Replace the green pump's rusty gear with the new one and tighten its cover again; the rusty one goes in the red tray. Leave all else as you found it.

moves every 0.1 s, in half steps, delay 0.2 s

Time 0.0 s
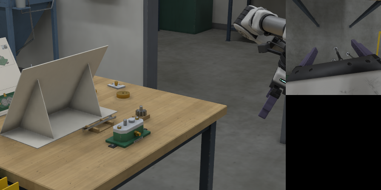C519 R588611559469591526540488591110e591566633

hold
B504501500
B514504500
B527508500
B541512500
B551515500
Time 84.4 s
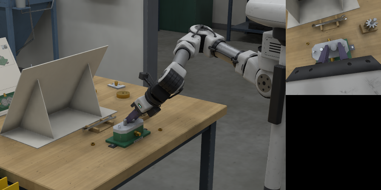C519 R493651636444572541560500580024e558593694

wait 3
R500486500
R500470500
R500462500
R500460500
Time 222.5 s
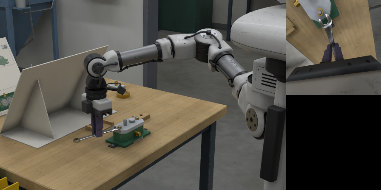C519 R468653606500600500560500420012e556583622

R500470504500498500500
R500446516500496500500
R498454550500492500500
R495482586500486500500
R494498604500484500500
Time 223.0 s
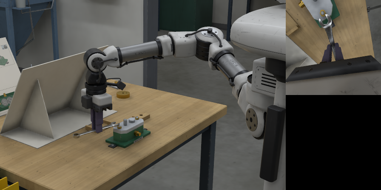C519 R468648607500600500561500421012e557580622

R494500606500484500500
R494498604502482501500
R495500605502482501500
R494502606502482501500
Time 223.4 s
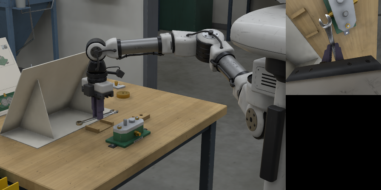C519 R467645627500600499569499428012e557584623

R493508601500484500500
R493538573502488501500
R497568543502494501500
R499574518
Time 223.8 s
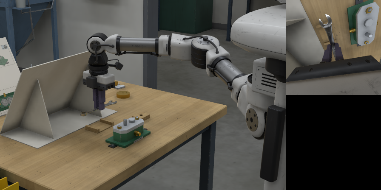C519 R467646648500600499578499437012e553589623

R499560506
R498542499
R500528500
R500514500
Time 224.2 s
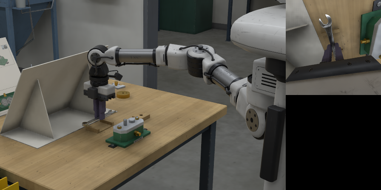C519 R466660654500600499580500440012e552596624

hold
hold
hold
R500498500500498500518
hold
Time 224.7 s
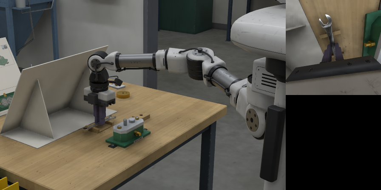C519 R466663654500600500580500439012e552598625

hold
hold
hold
hold
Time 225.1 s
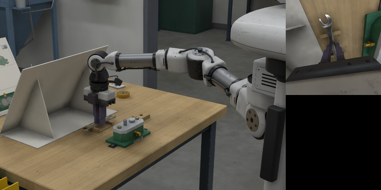C519 R466663654500600500580500440024e552598625

R504482498504498498500
R509450496507494497500
R521420489512484491500
R535404481522472487500
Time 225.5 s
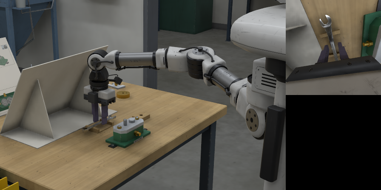C519 R467661654501600501581500441030e552597625

R547408477530456485540
R555422475534442486540e561444504
R554438472538432488540e577476516
R553452471539426493540e589500523
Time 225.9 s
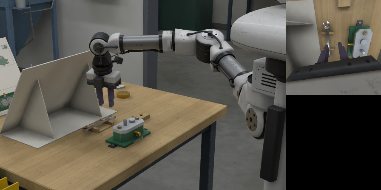C519 R475642650507598519593501463030e558583623

R549458469538426499540e599506522
R547460468537426504537e606520522
R543458468534428509500e613518514
R539462467530432511500e616516505
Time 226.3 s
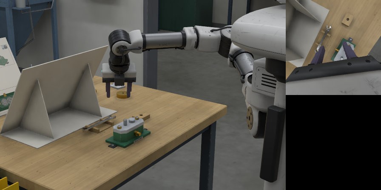C519 R485631643492588546599501515066e576581627

R528472473523450512500
R513488487510476506500
R502498497502494501500
hold
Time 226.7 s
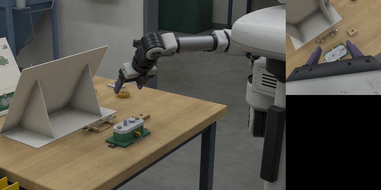C519 R492624637465576554584500555081e599584628

R500500500
hold
hold
hold
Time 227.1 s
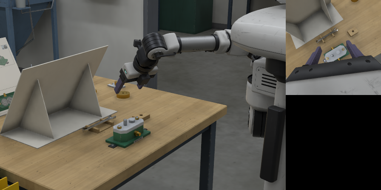C519 R492624637464576554583500555081e600584628

hold
hold
hold
hold
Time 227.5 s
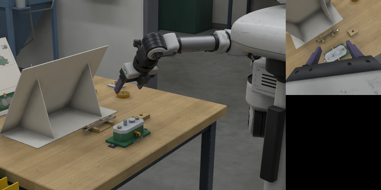C519 R492624637465576554583500555081e600584628

hold
hold
hold
hold
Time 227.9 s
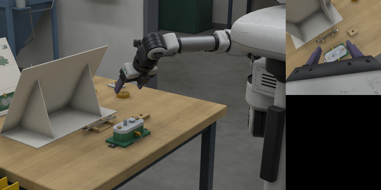C519 R492624637465576554584500555081e600584628

done
